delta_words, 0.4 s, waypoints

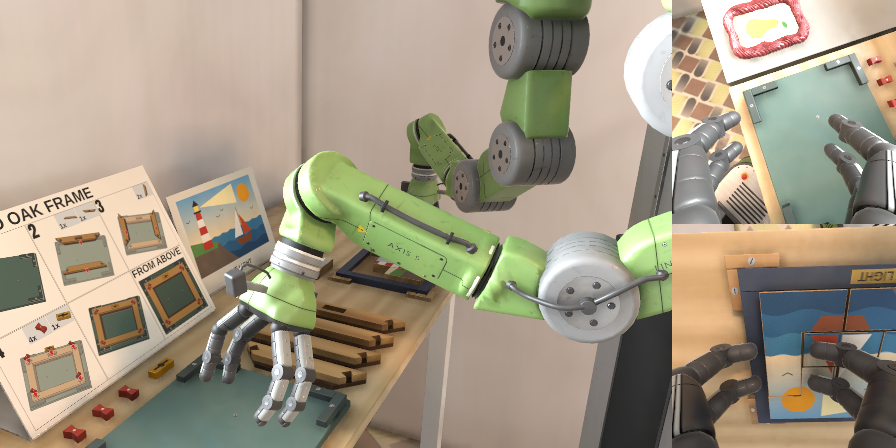R 213 540 1400, 1 100 0, -42 0 -91, 46, tips 18 -31 130, 18 31 130, -18 31 130, -18 -31 131. L -95 438 627, -34 88 -33, -69 0 72, 91, tips 18 54 147, 18 -53 147, -18 -54 147, -18 54 147. Base. Camera 570, 1 34 94, 100 -2 0

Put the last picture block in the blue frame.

R left 31 up 33 near 14 open 2t500500500i500501500m500501500r500500500 L open 1t500499500i500500500m500500500r500500500 B500500500
